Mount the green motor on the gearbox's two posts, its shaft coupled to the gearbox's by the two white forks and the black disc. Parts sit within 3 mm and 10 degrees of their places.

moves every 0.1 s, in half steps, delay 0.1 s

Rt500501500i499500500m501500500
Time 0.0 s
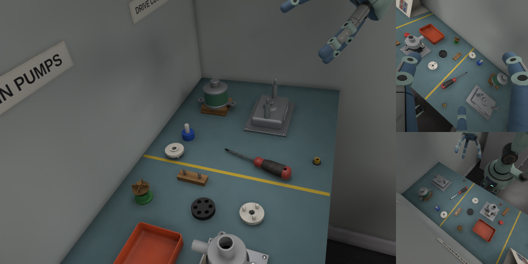C538 R552557390422563497506511599142t500418647i571541647m429541647e599491309

R497500501501498498500t500512500i490494500m510494500
R494502503502496496500
R488506505504490493500t500510499i491495499m509495499
R481508506506484489500t500507499i491495499m509495499
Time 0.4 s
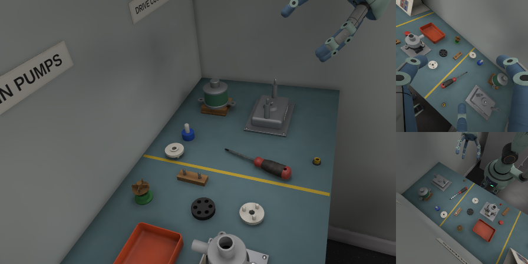C538 R551558390423564496504510599125t500429647i561535647m439535647e599491310

R470510504509478487500t500506500i490494500m510495500
R463512501511472483500t500505500i490494500m510494500
R462514495513470484500t500506500i489494500m511494500
R462516491513470484500t500507500i490494500m510494500
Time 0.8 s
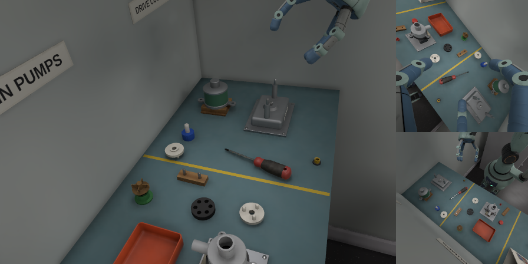C538 R544560391432573488486503599102t500437647i550529647m450529647e599491315

R463516484513470484500t500508500i496497500m504497500
R465514481515468485500t500509500i497498500m503498500
R467514477516468488500t500509500i498499500m502499500
R468516471516468488500t500501500i493496499m507496499
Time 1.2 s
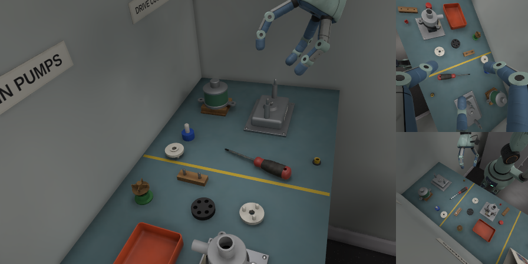C538 R537564387445582482463496593084t500448646i543524647m457525647e598491318

R469516469516468488500t500510499i481490496m519489496
R472516467516468491500t500506500i494497500m506497500
R473518465516468491500t500501500i506504501m494504501
R475518462515468492500
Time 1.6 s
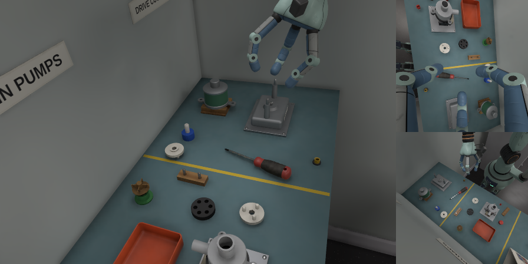C538 R530568380457588481441489580062t500456646i532518645m468518645e598491319

R477516463515466492500
R480516462515466492500
R481518460516466495500
R484518459516468495500
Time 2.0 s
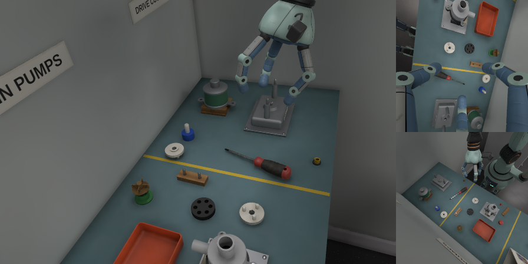C538 R526572371467593482422484561078t500452646i540524646m459524646e599491318

R486518458515468497500
R484518457515466497500
R486518458515466497500
R486516458516466500500
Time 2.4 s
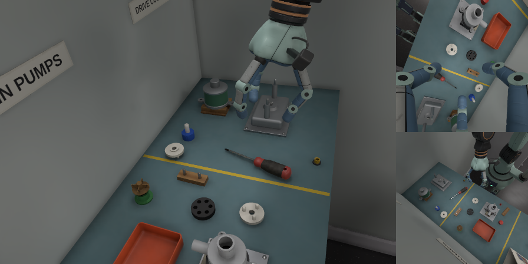C538 R522576362474596486409480537078t500452646i541524646m459524646e601491316

R489516458516466500500
R491518459516466500500
R491518459515464501500
R491516459513466500500
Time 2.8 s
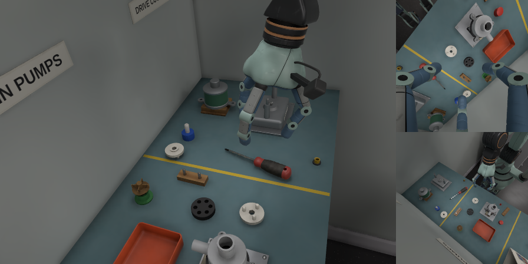C538 R520581352477597493403477505078t500452646i541524646m459524646e605490315

R491518459513466500500
R491518459514466503500
R491516459513466505500
R492516457513464505500
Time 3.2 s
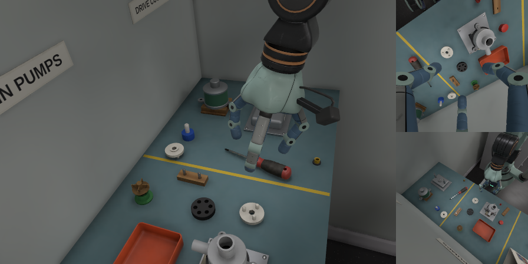C538 R518584344477597497405477481078t500452646i541524646m459524646e606490315

R491518459513464505500
R489518458513466505500
R490518456513466505500
R492520457511466506500
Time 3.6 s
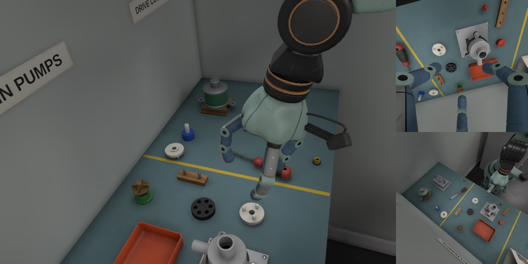C538 R516588334474596501414477454078t500452646i541524646m459524646e608490315

R490520456511464506500
R488520455512464507500
R487520452511464508500
R489520453509466509500
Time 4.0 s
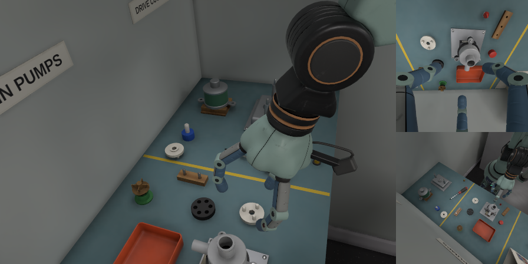C538 R513593323467595502434479428078t500452646i541524646m459524646e608490317

R490518456508470507500
R490516460508472507500
R493514471506480506500
R496508482503488504500
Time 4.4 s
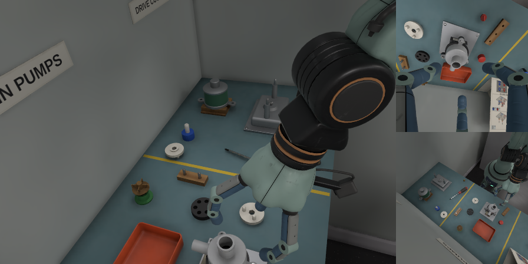C538 R511596315463593501449481416078t500452646i541524646m459524646e607490318

R498504492501494503500
hold
R498500499
hold
hold
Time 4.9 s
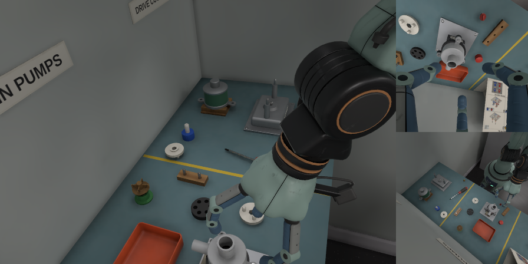C538 R510597313462592501453481414078t500452646i541524646m459524646e606490318

B500499501
B501495502
R502500501 B503490504
B504484506
B505480508
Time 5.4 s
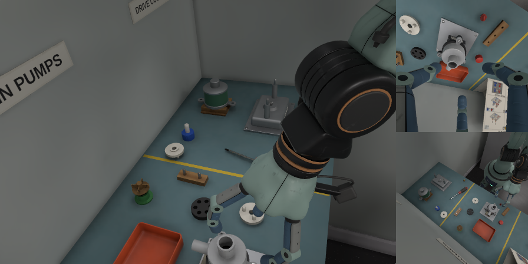C538 R511597314462592500453481414078t500452646i541524646m459524646e606490320

B505476510
B506472511
B507469512
B508466513
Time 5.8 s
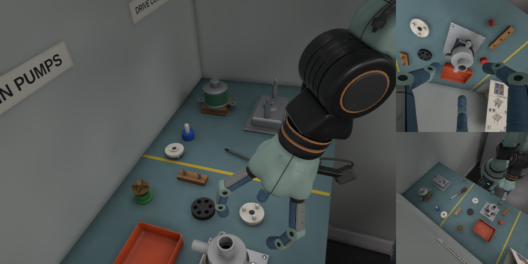C538 R514597322462592499456481412078t500452646i541524646m459524646e609490330

B509465514
B509464515
B509464515
B509464514
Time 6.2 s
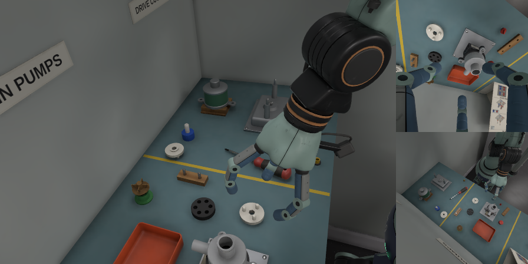C538 R518597333462592498459481411078t500452646i541524646m459524646e613490346

B508465514
B508467513
B508469513
B507472511
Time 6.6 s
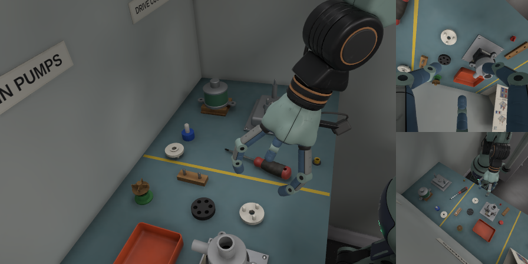C538 R522597346462592496464481409078t500452646i541524646m459524646e617490365

B505476510
B504480508
B504484506
B503489504
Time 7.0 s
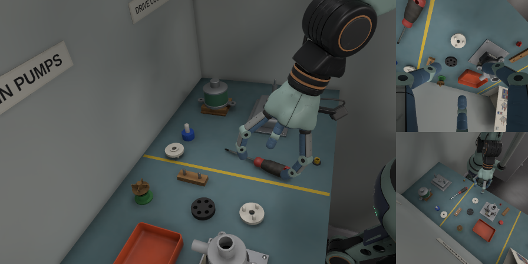C538 R524597353462592495466481408078t500452646i541524646m459524646e618490372

R498500499
hold
hold
R498508499 B500500500
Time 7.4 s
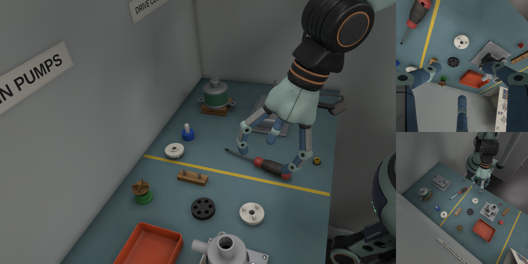C538 R525597355462592494467481408078t500452646i541524646m459524646e619490375

R498520503
R498540503
R500558500
R500576500
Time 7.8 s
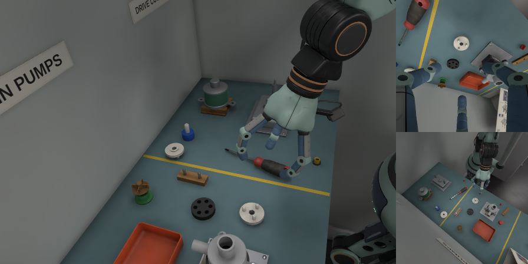C538 R524603355462592494467481408078t500452646i541524646m459524646e612491374

R500586500
R500578500
R500564500500502500500
R502544501
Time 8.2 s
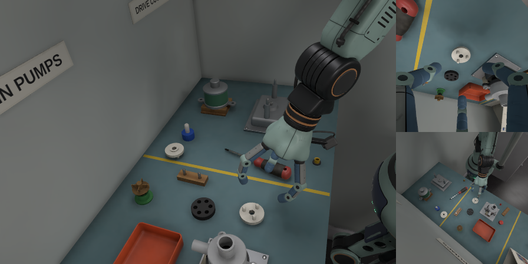C538 R524621355462592495467481408078t500452646i541524646m459524646e597494371

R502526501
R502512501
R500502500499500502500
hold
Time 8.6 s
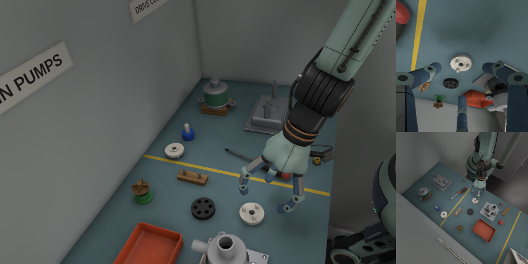C538 R524626356462592495466481408078t500452646i541524646m459524646e593495371

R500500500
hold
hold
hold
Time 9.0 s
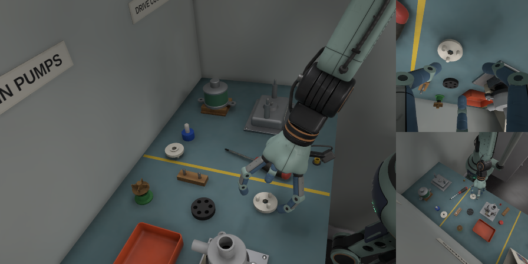C538 R524626355462592494466480408078t500452646i541524646m459524646e593495371

R501502506501498496500
R503504510502496491500
R506508515505494484500
R509512522505492476500
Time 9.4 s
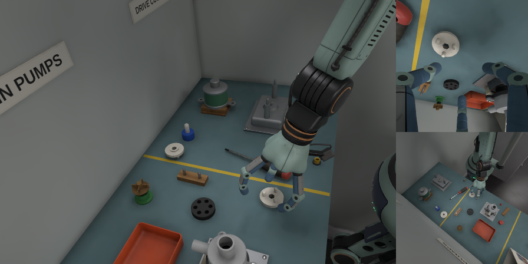C538 R525627357466594495467483407078t500452646i541524646m459524646e592495371

R510518526505488471500
R510522526507486468500
R509526525507486468500
R507530520508488470500t500501500
